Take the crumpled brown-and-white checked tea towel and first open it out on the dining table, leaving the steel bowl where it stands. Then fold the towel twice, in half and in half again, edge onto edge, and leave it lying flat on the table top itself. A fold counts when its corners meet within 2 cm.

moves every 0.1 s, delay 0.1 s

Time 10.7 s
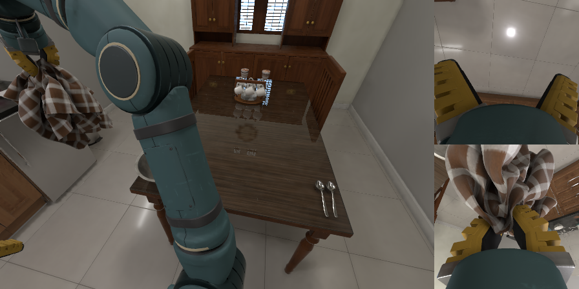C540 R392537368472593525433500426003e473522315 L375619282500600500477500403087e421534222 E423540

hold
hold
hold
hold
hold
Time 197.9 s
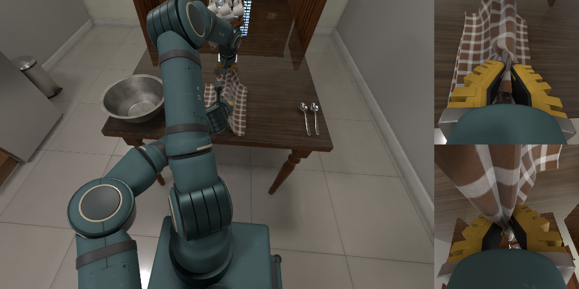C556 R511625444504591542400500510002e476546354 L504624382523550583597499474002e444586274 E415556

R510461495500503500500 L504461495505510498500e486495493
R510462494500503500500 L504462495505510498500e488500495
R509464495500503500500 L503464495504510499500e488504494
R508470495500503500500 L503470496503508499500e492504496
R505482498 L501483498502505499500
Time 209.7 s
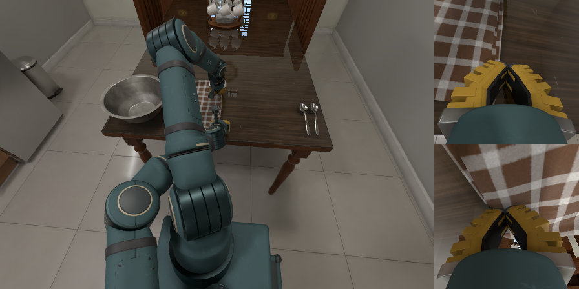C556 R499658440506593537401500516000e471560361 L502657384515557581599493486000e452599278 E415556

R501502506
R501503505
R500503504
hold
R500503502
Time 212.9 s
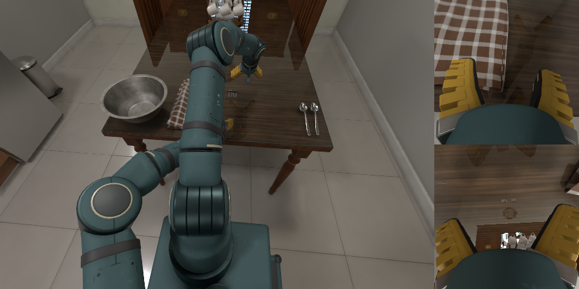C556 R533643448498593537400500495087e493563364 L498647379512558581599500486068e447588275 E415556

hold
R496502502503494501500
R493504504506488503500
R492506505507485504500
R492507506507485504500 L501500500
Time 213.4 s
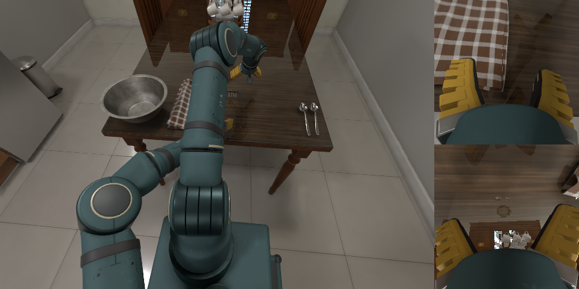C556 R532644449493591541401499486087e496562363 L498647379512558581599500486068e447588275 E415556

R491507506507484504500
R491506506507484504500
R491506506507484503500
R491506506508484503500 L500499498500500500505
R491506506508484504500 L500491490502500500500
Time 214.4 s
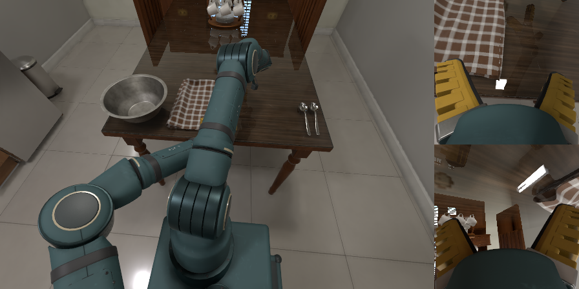C556 R522650455453575548427498432087e512575365 L499636366512551585599500486082e434585269 E415556

Le491530498
Le493532498
Re500500501 Le495534498
Le498534498
Le499526498
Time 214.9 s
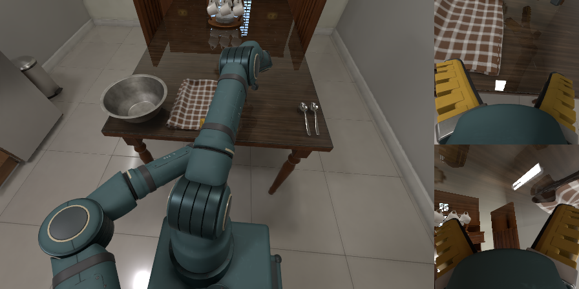C556 R522651455452574547428498431087e512575365 L499635366513551585599500486082e430602268 E415556

Re506499497
Re512498495
Re514497495
Re513498495
Re513499495
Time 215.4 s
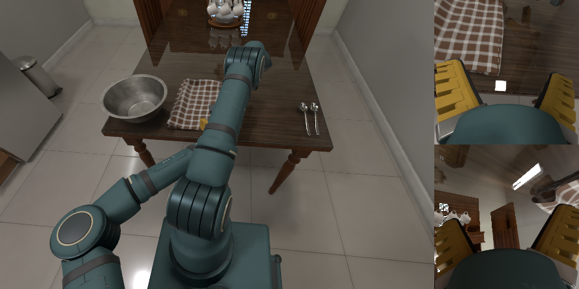C556 R522650455452574548428498431087e517575363 L499635366513550585599500486082e430605267 E415556

Re513500495
Re513501495 L500500500
R499501500500499500500e512503496 L500498498501500500505
R497502502503494501500e510510499 L501490489502500500500
R495504504505490502500 L501485483503500500500
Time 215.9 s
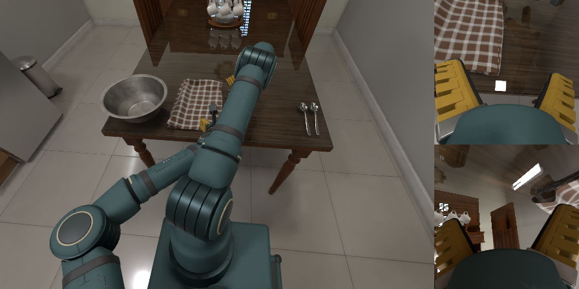C556 R521651455452574547429498430087e523576361 L499635365513550586599500486082e429605266 E415556

R496504502503492502500 L500488488
R498502501
hold
hold
hold
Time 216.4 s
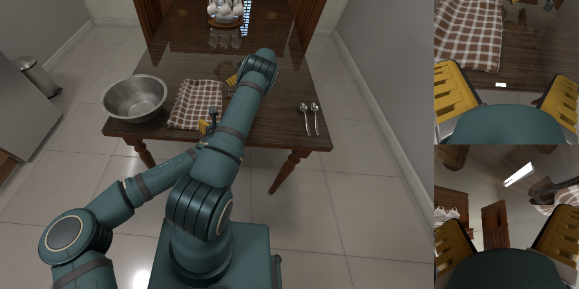C556 R520652456446571545436500423087e524581361 L499631361513548587599500486087e427604265 E415556

hold
R499500500499500499474 L488502500501496500500e495494497
R499501499498500498460 L474504501501491500500e493483496
R499501499498500497460e498498501 L463506503500488500500e492472495
R500500500498500497460e496498501 L457506504500486500500e493469495
R500502500498500497500 L454507504501485500500e493481494
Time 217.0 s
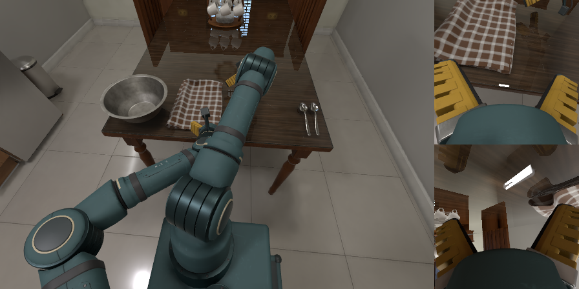C556 R520652456448573544436500423087e523580362 L490632361503547588600500496087e425598264 E415556

R498501500498500497460 L454506504501485500500e491498493
R497502499497498496460 L460506503500487500500
R496503499496495495464 L469505502500490500500
R493507498495492493500 L483504501500494501500
R491508498495489492500 L493501501
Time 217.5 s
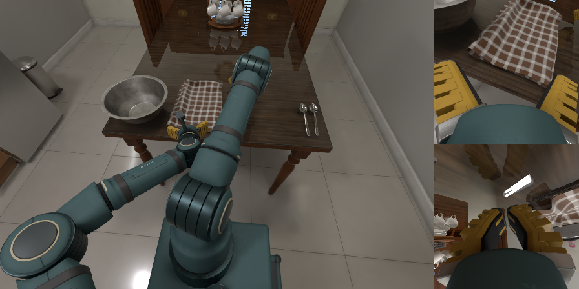C556 R519654456451579538438500421000e520581363 L468637363482546587598500520087e421595261 E415556

R489507498495490492500
R489506498496492494500
R488504499497495496500
R490502500
R490501501
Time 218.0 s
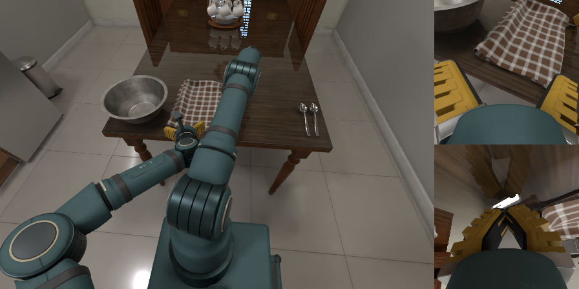C556 R513658455456587524451500413000e514586366 L466637364480546587597501522087e421595261 E415556

R490501500
R489501500
R490501501
R494500501
hold
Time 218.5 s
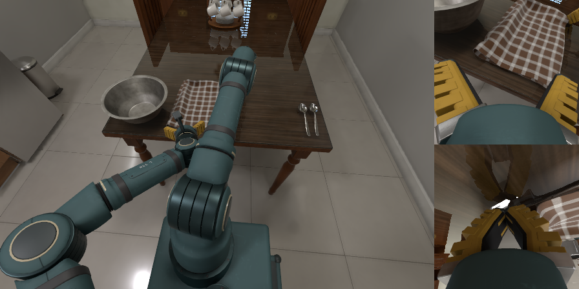C556 R508658455457587524451500413000e511585367 L466637364480546587597501522087e421595261 E415556

hold
hold
hold
R503500498498497495500
R507500496495494489500
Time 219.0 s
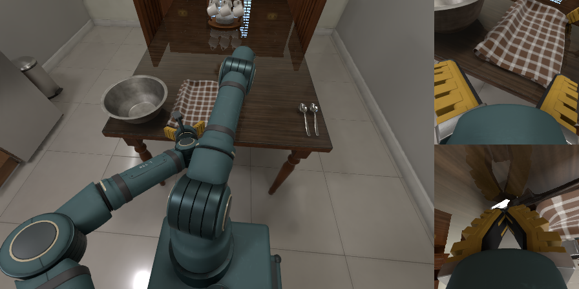C556 R508658455459588522453500412000e510585367 L466637364480546587597501522087e421595261 E415556

R508499495494493486500
R508500495493492486500
R507500495494492485500
R505501496494492485500
R503501497495493484500
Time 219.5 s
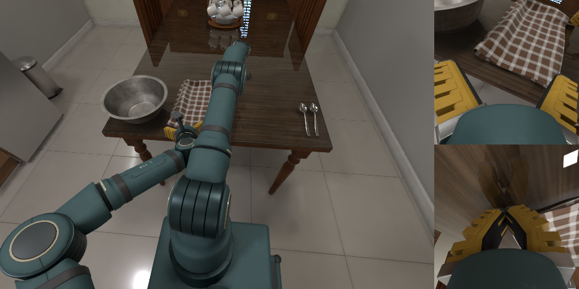C556 R512658453479597509465501407000e506588368 L466637364480546587597501522087e421595261 E415556

R502502498495493484500
R500501499495493485500
R499501499496494486500
R496501500497496491500
R493500500499498496500
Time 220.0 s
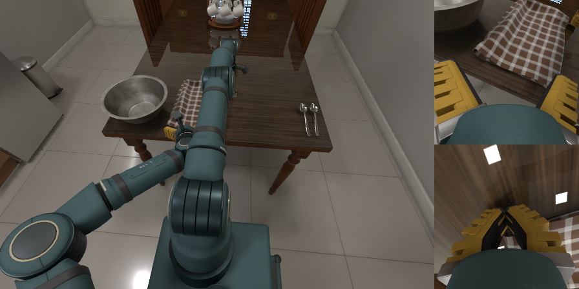C556 R512659452506600499477500403000e497594370 L466637364480546587597501522087e421595261 E415556

R491501500
R490500500500500499500
R490500501
R491501501
R495501501
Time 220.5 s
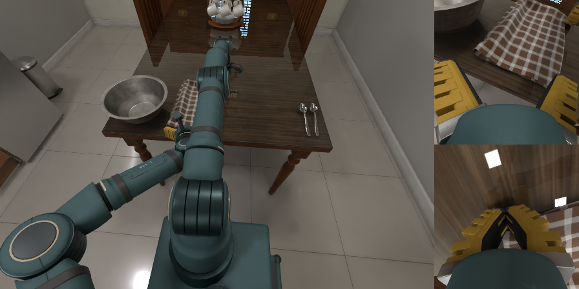C556 R507659452507600498477500403000e494593370 L466637364480546587597501522087e421595261 E415556

R498500500
hold
hold
R496499501
R494498502
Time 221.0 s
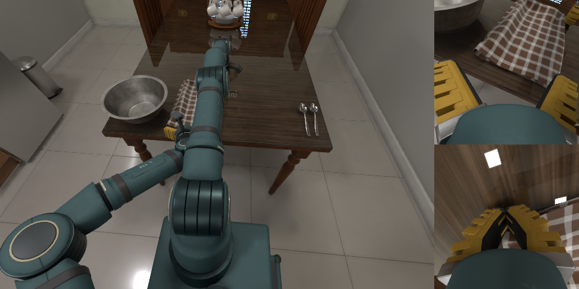C556 R506659452507600498477500403000e493593371 L466637364480546587597501522087e421595261 E415556

R498498502500501502500
R505498501501502504500
R515497501502504506500
R521495501503506509514
R519496501504507512500
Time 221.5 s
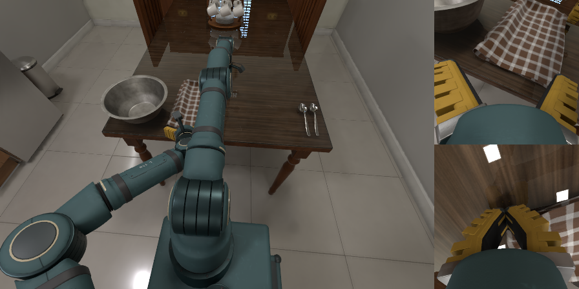C556 R510657453498600501472501404000e498594370 L466637364480546587597500522087e421595261 E415556

R514497502505507514529
R509498503506507514500
R508498503507508514528
R507498503507508515500
R506498503507507515513
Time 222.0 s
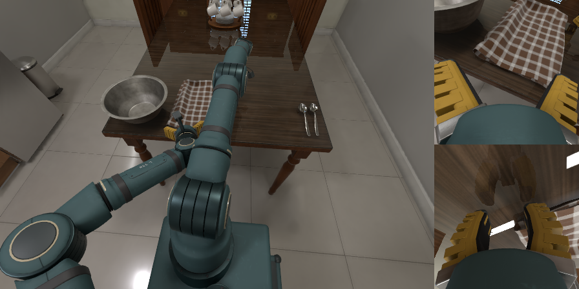C556 R516656454474595514458502409045e509588368 L466637364480546587598501522087e421595261 E415556

R507499502506507515500
R507498503506507514511
R507498503507507514500
R506499502506507512500
R504499501503504507500
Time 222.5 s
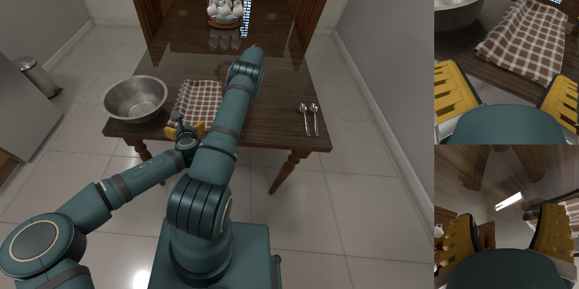C556 R519655456454584530446500416071e518586365 L466637364480546587597501522087e421595261 E415556

R501499501
R500500501501500501500
hold
hold
R499496489498505498492 L488498495500498500500
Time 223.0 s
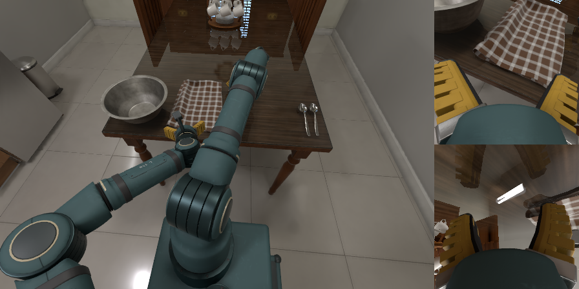C556 R519655456452582532445500416071e519586365 L466637364480546587597501522087e421595261 E415556

R498492478495510496483 L475497490500495500500
R498487470494513494500 L463494484500493500500e479497480
R498489467494514493474 L458493482500493500500e477497477
R498491466494515493500 L455493482500492500500e477495475
R497490465493515494491 L453493482500492500500e478494474
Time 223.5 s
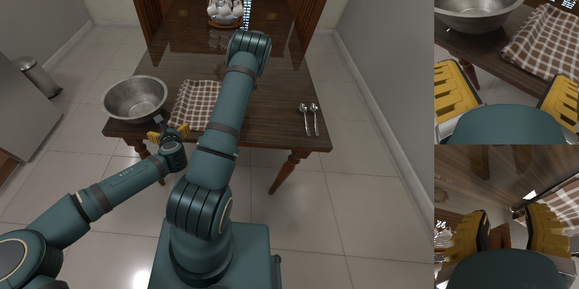C556 R518651443466588533429499429047e516564359 L450634357471546584595501532087e413594253 E415556

R496493465493515494500 L459495483500493500500e482495477
R495496465492515494492 L464494486500493500500e486496481
R493499464492515494500 L478497491
R492501464492515495492 L492499497500498500500
R491504463492515495500
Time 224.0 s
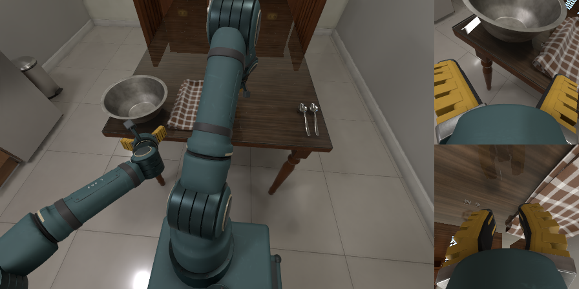C556 R515648422486595527411500454026e503542351 L432632350463546581591500542087e404591243 E415556

R490506463492515495492
R489506464492515495500
R489506463492515495492 L500500500
R490506463492515495500
R490506463492515495494
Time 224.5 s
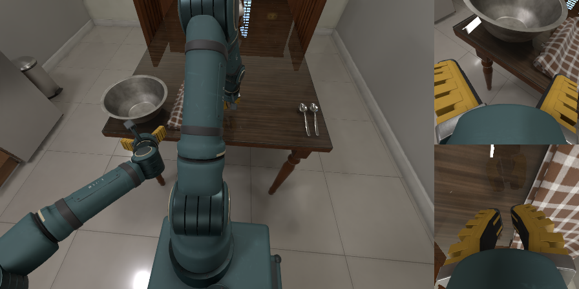C556 R509651402501599516402504481014e491535346 L433632350462546581591500542087e404591243 E415556

R490506463492515496500
R490507463492515496492
R490506466493514495500
R490505469494513495500
R494503479496509497500
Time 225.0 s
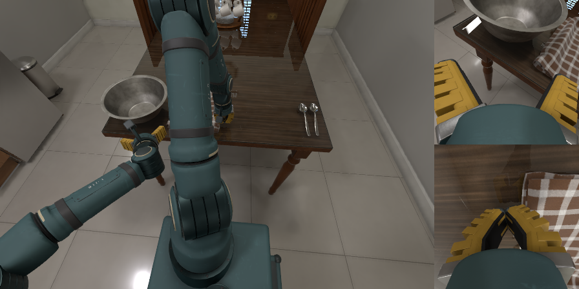C556 R504654383512599501401512506000e481532343 L433632350462546581591500542087e404591243 E415556

hold
hold
R500501500499500500500
hold
hold
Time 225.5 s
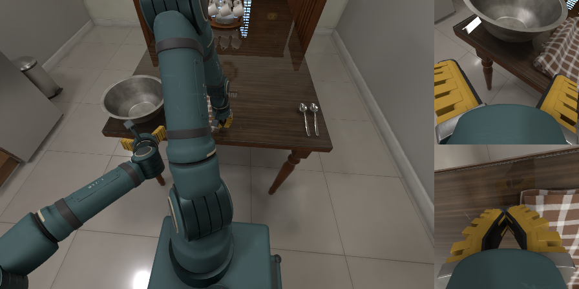C556 R504654381513599499401513509000e479532343 L433632350462546581591500542087e404591243 E415556

R496504500
R492510500
R492513500
R496511500
R499506500
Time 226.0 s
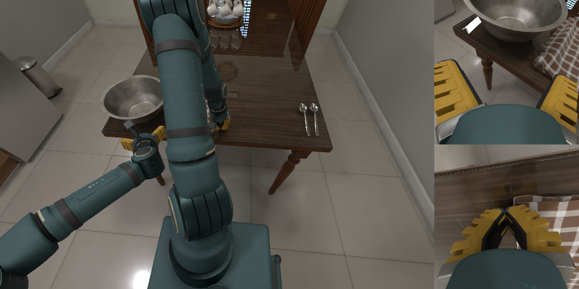C556 R501658381513599499401513509000e478535346 L433632350462546581591500542087e404591243 E415556

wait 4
R500501500
hold
hold
R499501500
R498501500
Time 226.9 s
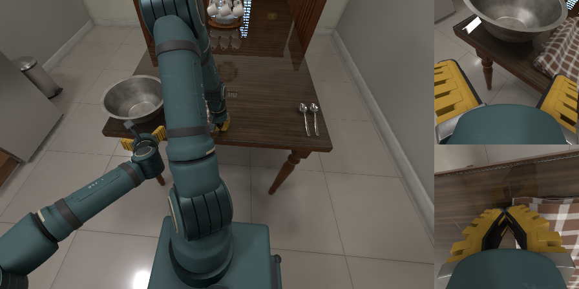C556 R501659381512599499401512509000e478536346 L433632350462546581591500542087e404591243 E415556

R496501500
R494501501
R494501501
R494501501
R494501500
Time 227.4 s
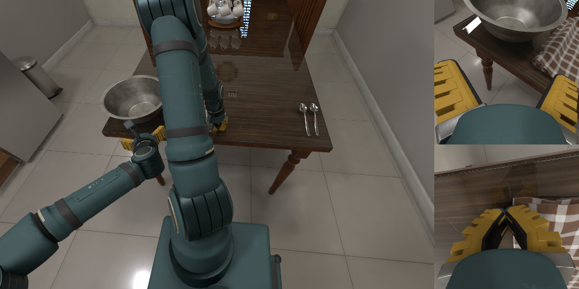C556 R498659381512599499401512509000e476536346 L433632350462546581591500542087e404591243 E415556

R494501500
R496501500
hold
hold
hold
L505508513498506499482
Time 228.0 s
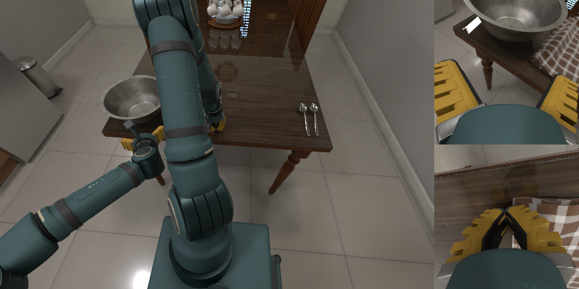C556 R496659381512599499401512509000e475536346 L433632350462546581591500542087e404591243 E415556

L511516526496512499460
L516522533495516499460e513508518
L517523535495517499460e516510521
L518525538495518499460
L518525539495518499460
